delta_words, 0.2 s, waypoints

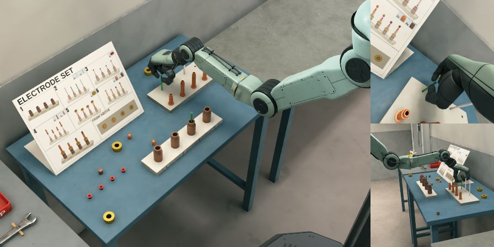R -92 1333 1455, -7 100 6, -73 -9 68, 4, tips 22 40 129, 24 73 131, 8 52 90, -14 49 80. Base. Camera 1402, 0 74 68, 100 0 0

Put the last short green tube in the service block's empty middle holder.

R down 8 tipaway 0 close 3t500501500i500495500m500500500r500500500 B500500500
